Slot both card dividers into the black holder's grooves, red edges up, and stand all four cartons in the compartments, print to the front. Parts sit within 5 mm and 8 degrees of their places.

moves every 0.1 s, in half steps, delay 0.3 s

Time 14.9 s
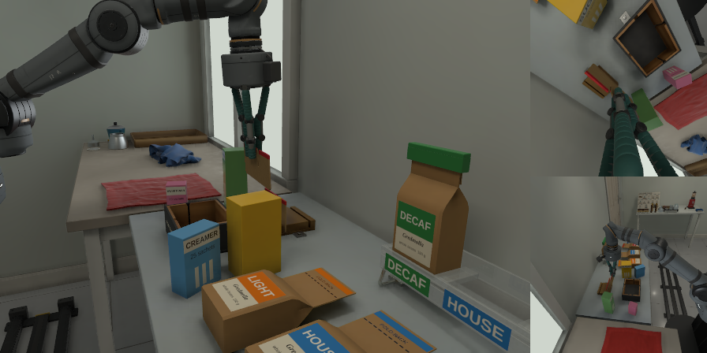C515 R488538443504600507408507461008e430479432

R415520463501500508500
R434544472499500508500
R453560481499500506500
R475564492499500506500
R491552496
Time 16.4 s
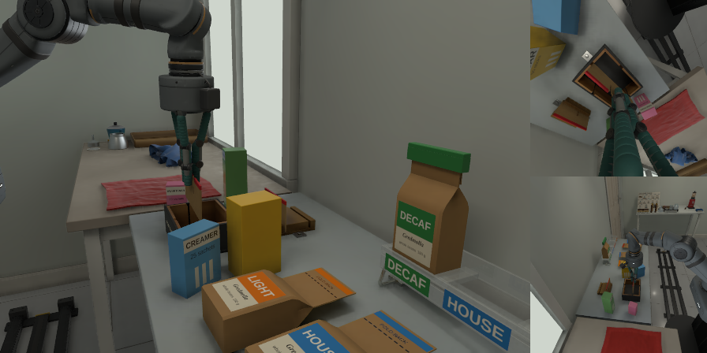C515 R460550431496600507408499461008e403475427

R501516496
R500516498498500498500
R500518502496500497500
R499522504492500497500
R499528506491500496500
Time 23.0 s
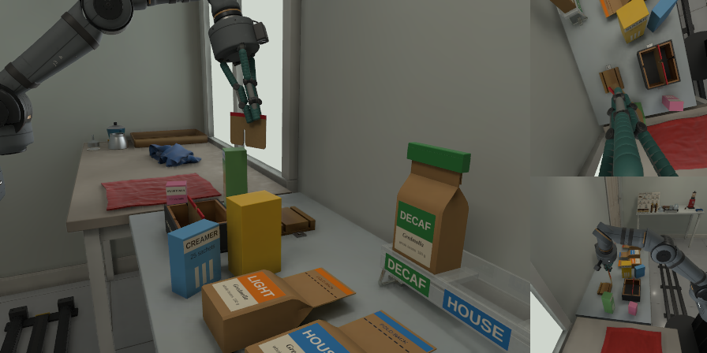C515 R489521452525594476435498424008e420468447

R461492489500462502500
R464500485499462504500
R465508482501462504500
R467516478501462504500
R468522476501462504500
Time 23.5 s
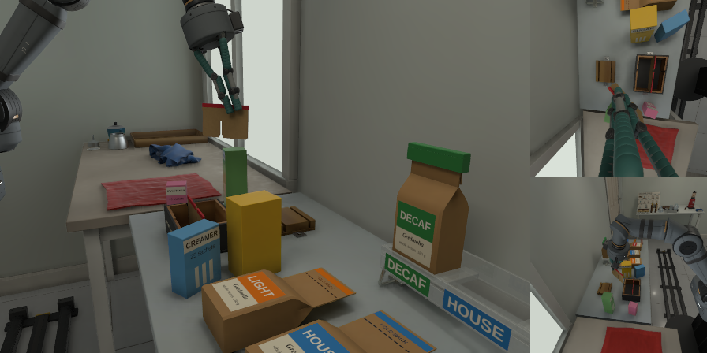C515 R479516450531594487467498406008e402458442

R470530472501462504500
R475536467501462504500
R480546462501462504500
R487558457502462502500e496508475
R496570453502464502500e515514472
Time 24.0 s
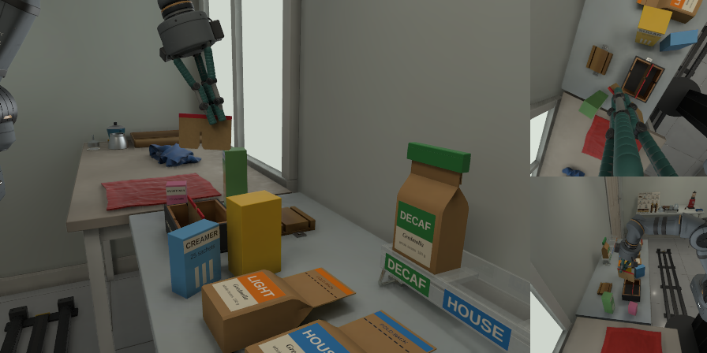C515 R471522443531595500503499400008e390452435

R502576452501466504500
R507568459499474504500
R509550471500484502500
R504524487
R501508496
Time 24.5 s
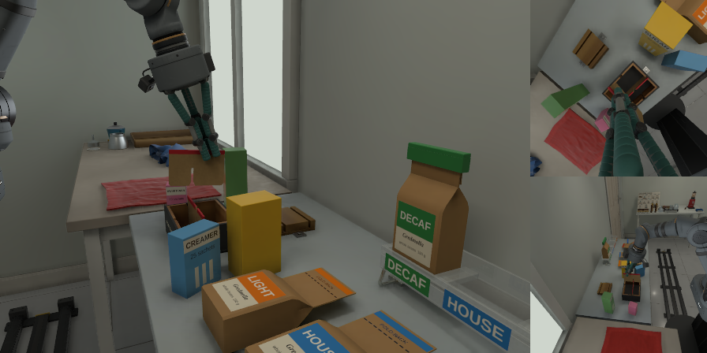C515 R470539431527596512535502406008e392453428

hold
hold
R504506501500498500500
R506514501
R506522501
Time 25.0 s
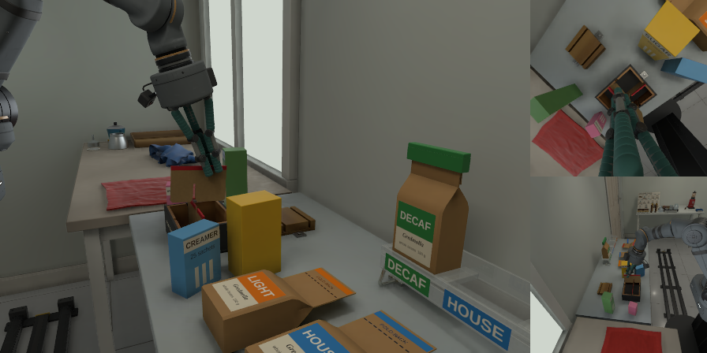C515 R471544429526596513539502408008e396455426

R502526500
R500526500
R500526500
R502522502
R504518503
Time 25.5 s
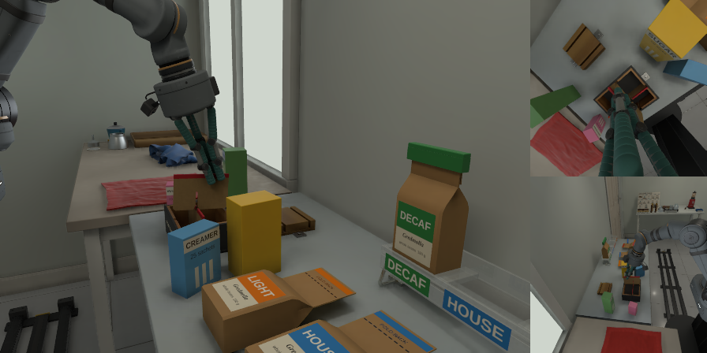C515 R472549429526596513540502408008e398457425

R502516500501500496500
R498516500501500494500
R492518501504498491500
R491522496504500489500
R492532497503500492500
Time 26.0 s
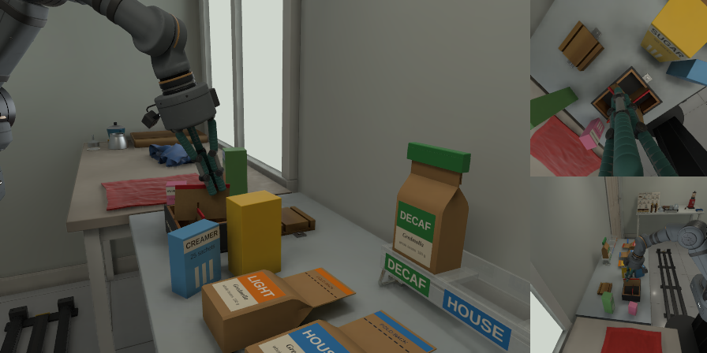C515 R472554429527595513540501408008e399458425

R496540497
R498542500500500500500
R498532498
R498518500
hold
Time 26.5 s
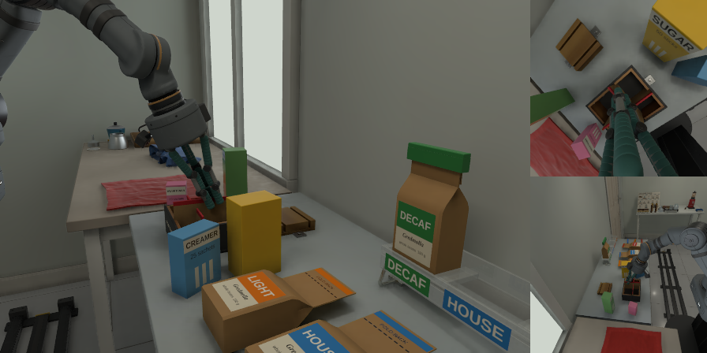C515 R471561429534593516541501409008e397460424

hold
R500502500500500502511
R500498500500500500500
R498484500
R494466497
R490454500503500505500
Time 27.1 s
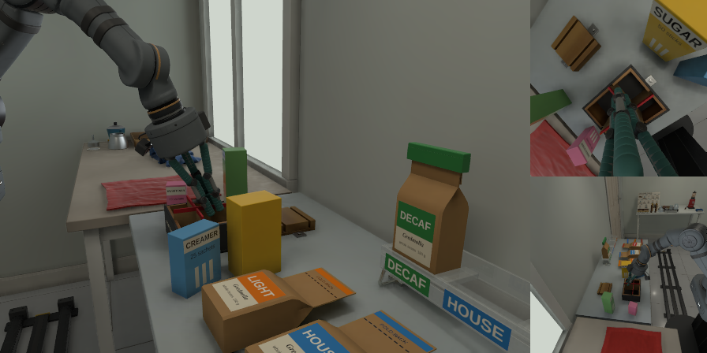C515 R471565429534593516540501409009e398462423

R485448505510502510516
R476448522518504515500
R465452538523506520528
R456460555524506525500
R454470563524506525526
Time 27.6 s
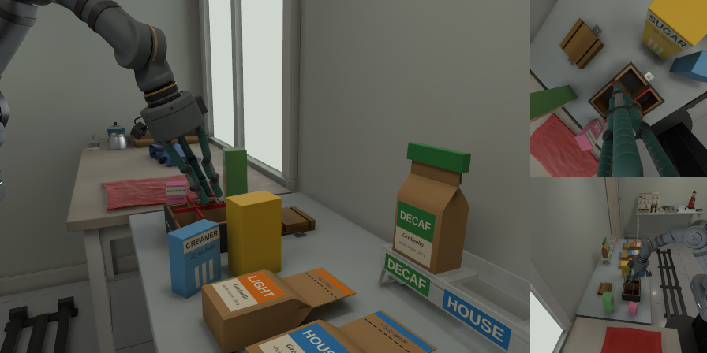C515 R469556429532593519540505408023e395457423

R453480569524506525500
R451488571526506527517
R451496571526506527500e512514502
R455506571524506527500
R458516568522506526500
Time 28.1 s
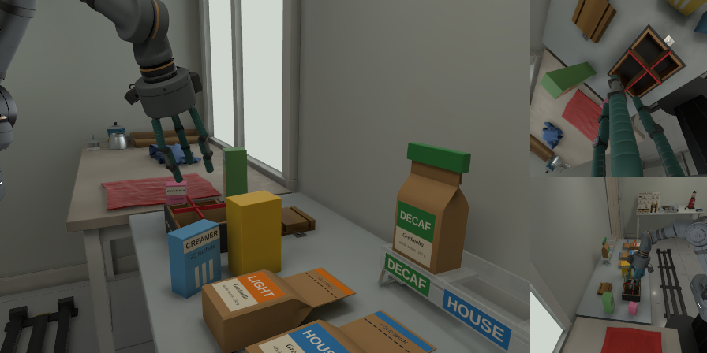C515 R458546443514592537531531410064e393454424

R465526559520504524500
R478534543517504519500
R489532527512502512500
R494520511
R497508504502500502500
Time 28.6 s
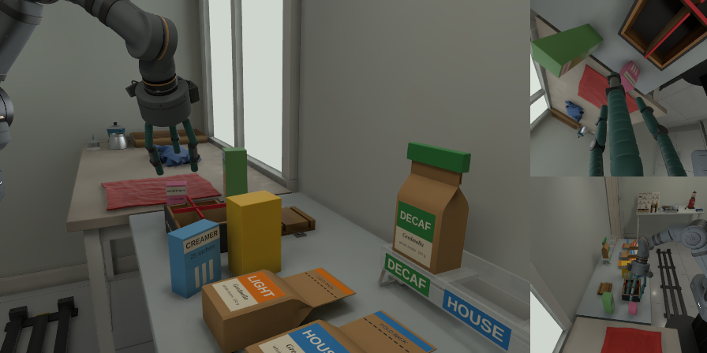C515 R447547459497585553517553417073e398458426

hold
hold
hold
hold
R499512504500500498496
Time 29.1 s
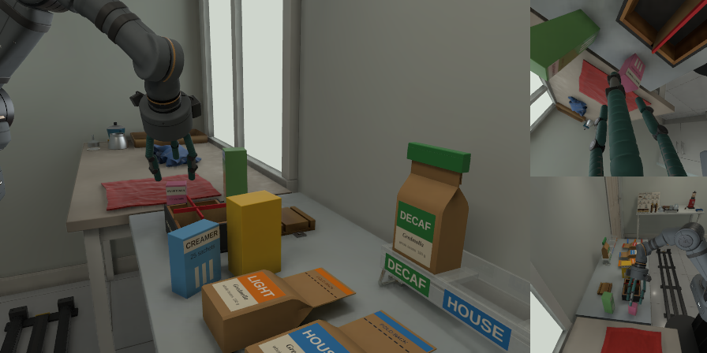C515 R444553464491580559511560421073e402461425

R501524508500500498491
R498526510
R499520506
R500512502
hold
hold
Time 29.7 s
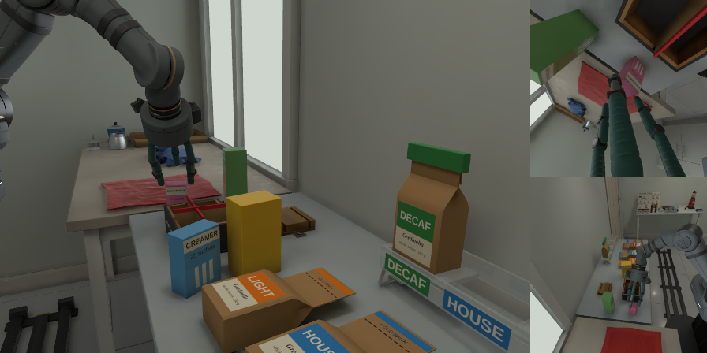C515 R444557466491580559512560421064e403462426

R500498500500500500488
R500500500
hold
hold
hold
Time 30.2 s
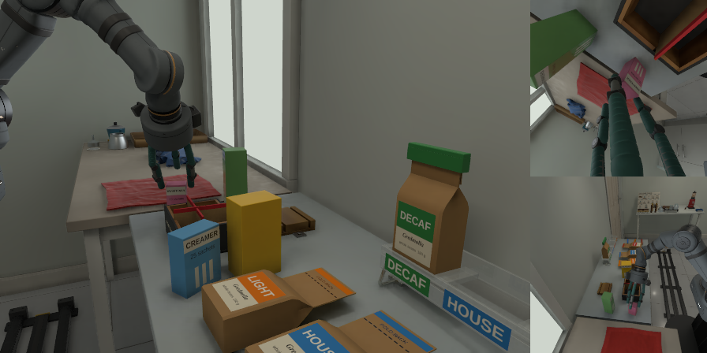C515 R444558466491580559512560421064e403463426

hold
R500484500500502500500
R500464498500506500500
R504442489500516500500
R508432477500528500500
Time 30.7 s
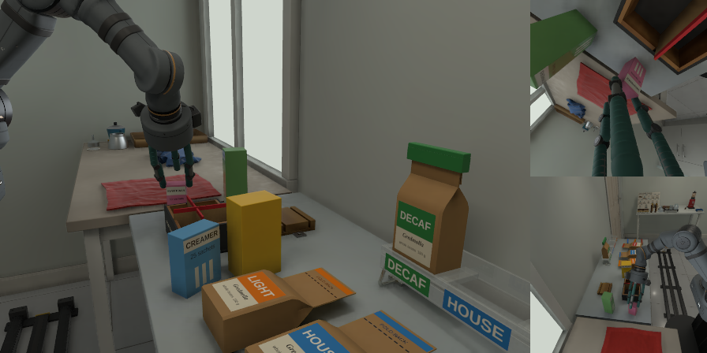C515 R444558466491580559512560421054e403463426

R512432466500534500500
R516438458500536500500
R519446453500536502500
R522450447500536502500
R522458445500538500500
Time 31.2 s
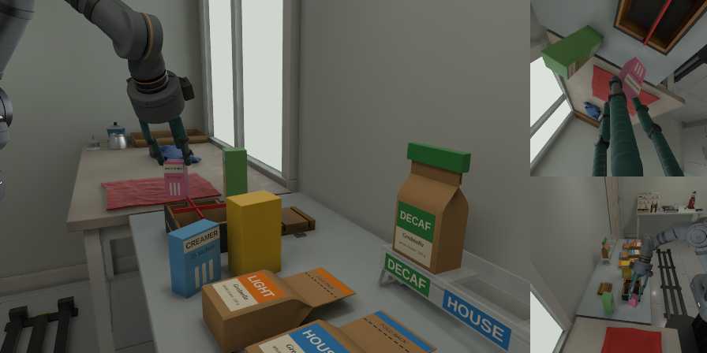C515 R446542460505580560495560420054e393455425

R522462443500538500500
R521468441500536500500
R521474441500536502500
R523478441500538500500
R523482441500538500500
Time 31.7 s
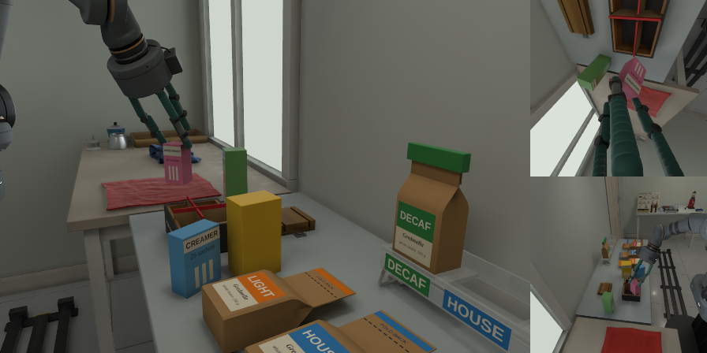C515 R452530446524580554467560427054e382449423

R520488443500536500500
R520496443500536500500
R518504446498538500500
R517512450498538500500
R516524458500536500500
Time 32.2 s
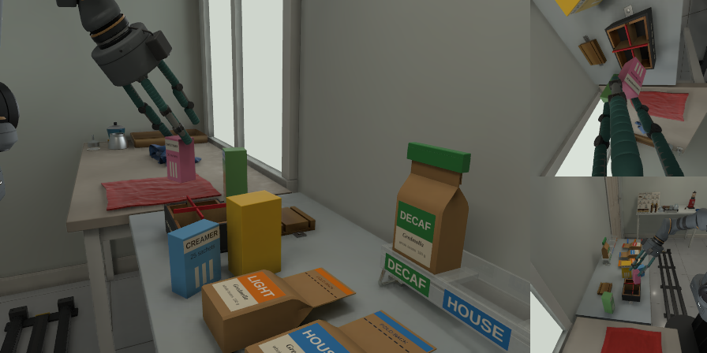C515 R458525430541580544444560443054e377447422

R515536464500534500500
R508540477498526502500
R502538490498518500500
R500524500
R498508500
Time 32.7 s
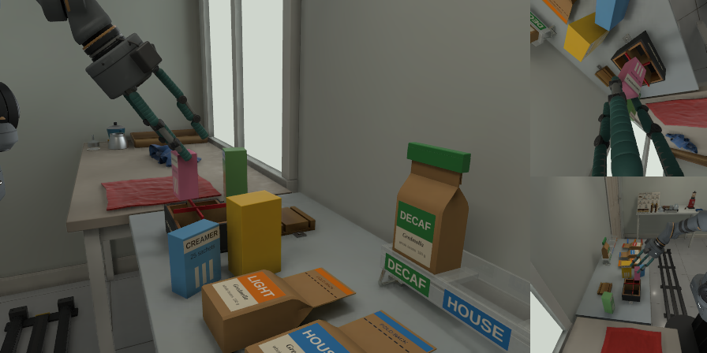C515 R462530419552580530429559463054e376446422

hold
hold
hold
R502508500
R502516498498502500500
R502524502e501510494
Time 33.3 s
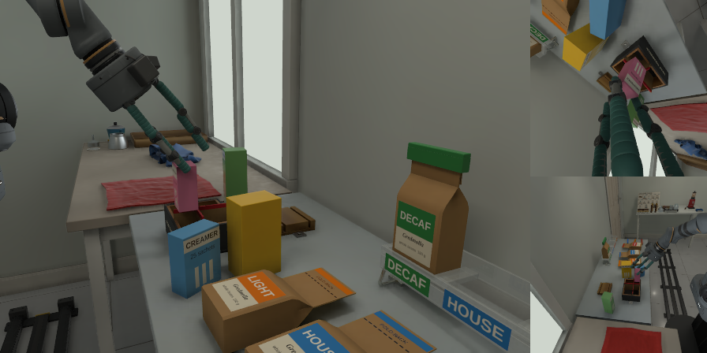C515 R462535417554581525426559468054e376447422

R501526504
R499528504
R501530504
R500536502
R498540500
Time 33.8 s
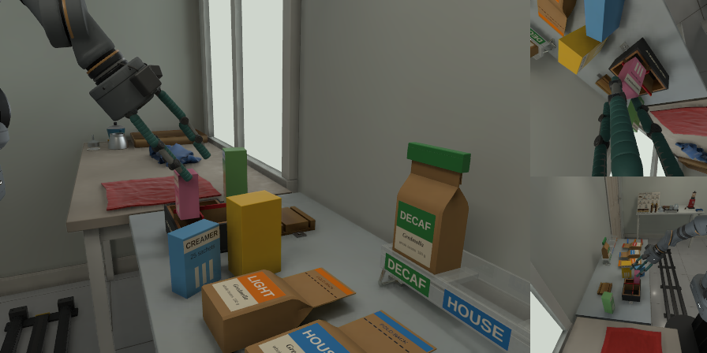C515 R463540418554581524426559468054e377448420

R498546500
R498548500
R498540500
R498528498
R498514500
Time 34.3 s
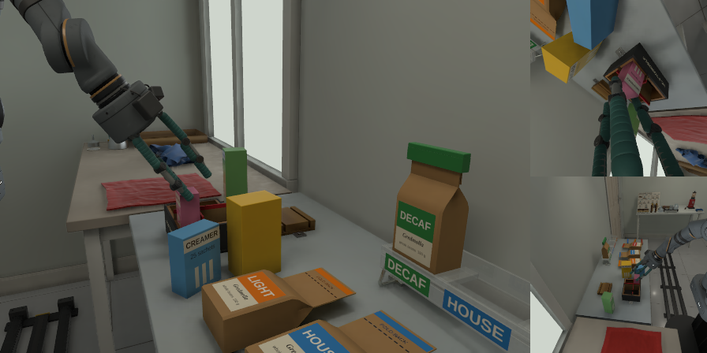C515 R463550418554580524426559468054e381452418

R498506500
hold
hold
R500500500500500500507
R498496500
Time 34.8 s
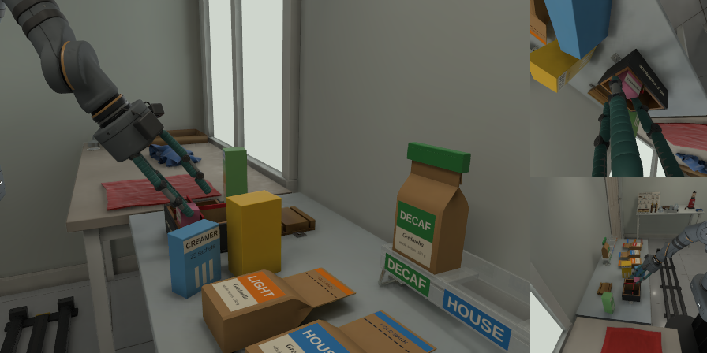C515 R463557418555580524426560468054e383455416

R496484499
R492470497
R492458486497494504500
R494450477495486505500
R504452456492478509500
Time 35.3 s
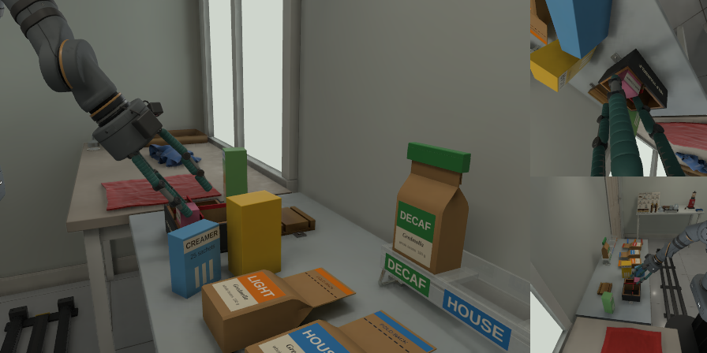C515 R463555418555580524426560468061e383454416

R511456437492474511500
R520468424492472513500
R524482421492470513500
R528494422492468513500
R529506426494468511500
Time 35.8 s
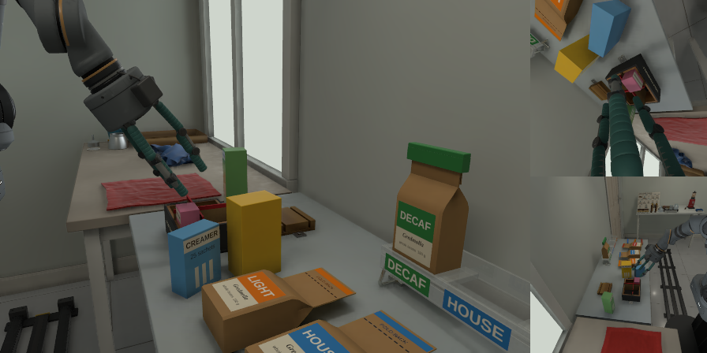C515 R462543409547584526429554455061e384450415

R527520440494472509500
R524532456497476508500
R516536478497482506500
R509534494498488502500
R504520501
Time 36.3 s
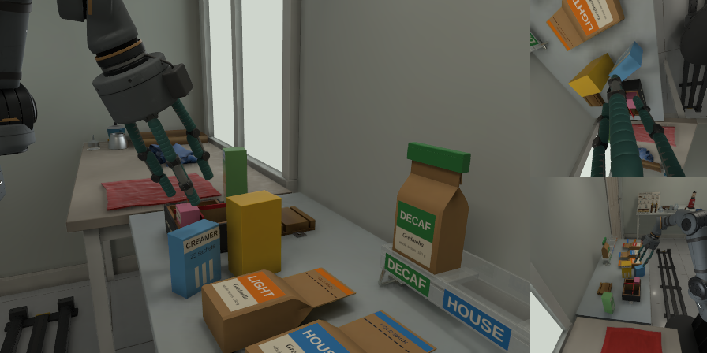C515 R469543390529591531439542433061e403456401

hold
R500500500
hold
R500502500500500500497
R500516500
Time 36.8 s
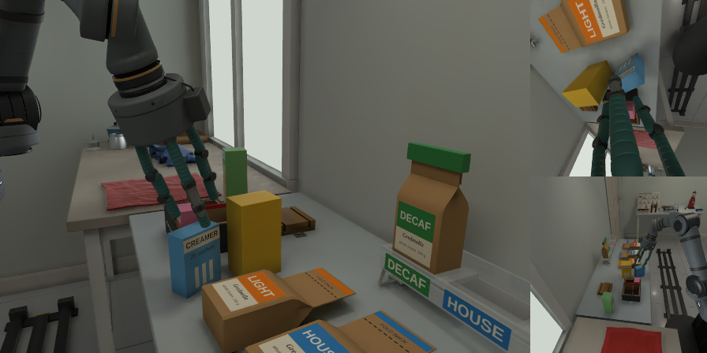C515 R471549387524592532446540426061e410460396

R502528502500502502491
R501532504
R501526504
R500514502
hold
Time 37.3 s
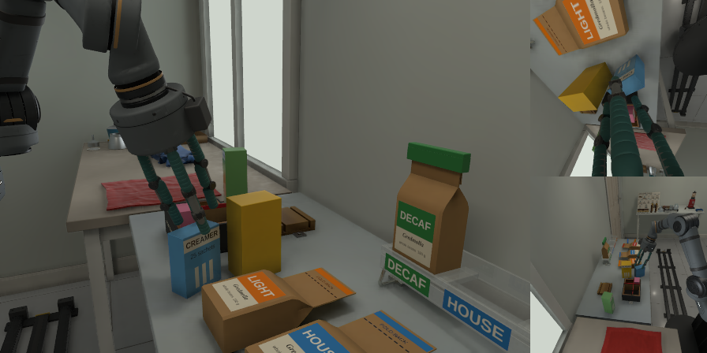C515 R472553387523592532445539427052e410461396

R502500500
R502500500500500500488
hold
hold
hold
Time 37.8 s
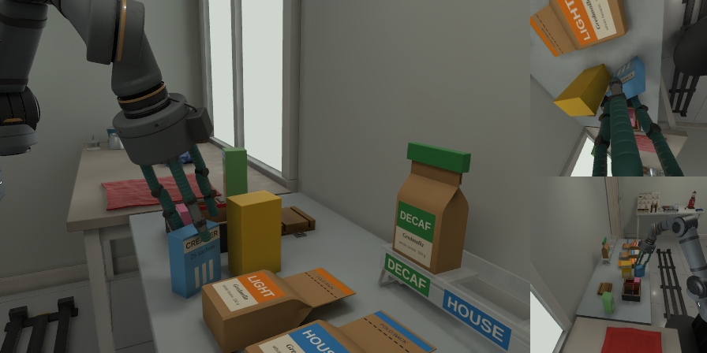C515 R472556388523592532444539427052e411463396

hold
R500500500
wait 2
R500486500500502500500
R500470500500506500500
R500458502500516500500
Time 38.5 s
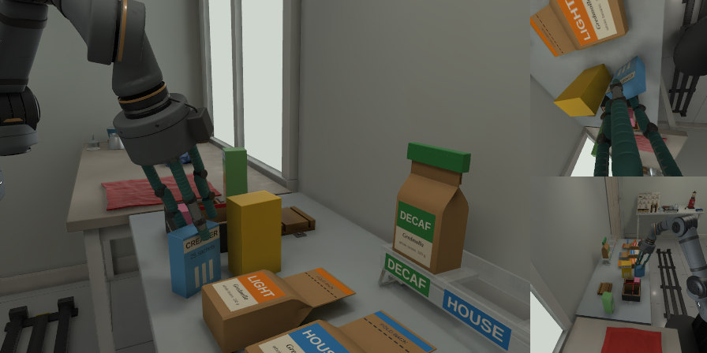C515 R472556388523592532444539427043e411463396

R499454508500526500500
R498452514500532500500
R495450519500536500500
R494454523500538502500
R491456527500540502500
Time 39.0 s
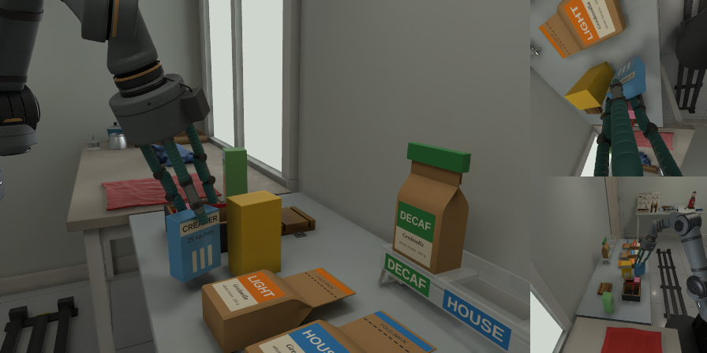C515 R472550388526592530438539432043e407459399

R491460529500540500500
R490462531500538500500
R490466531500538500500
R490468533500538500500
R490470535502540500500
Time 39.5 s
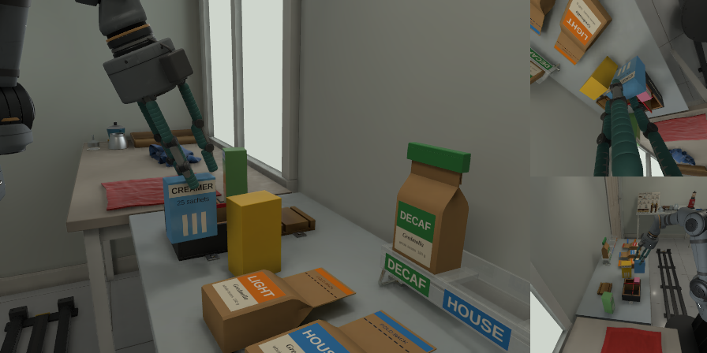C515 R470536395534592518417538460043e396451411

R489472537502540500500
R488476534500538500500
R490476535500538500500
R487476536500540500500
R487480536502540500500
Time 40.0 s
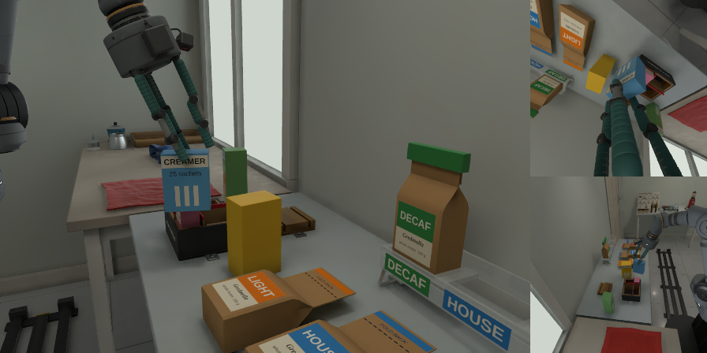C515 R467528404538593505408538492043e385447421

R487482536502538500500
R487486536500538500500
R487488536500540500500
R488490534502540500500
R488494534502540500500
